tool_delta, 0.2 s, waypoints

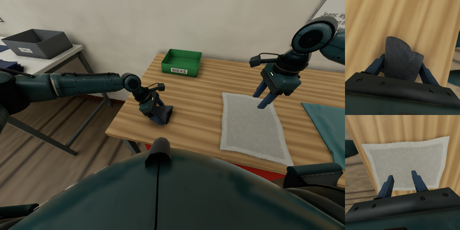R 325 304 309, 0 100 1, 13 -1 99, 48. L -51 439 345, 49 87 -3, -13 3 -99, 84. Base. Head -5 52. Camera 1276, 0 79 61, 100 0 0

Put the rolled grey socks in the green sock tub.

R500501500 L500493500500500500496
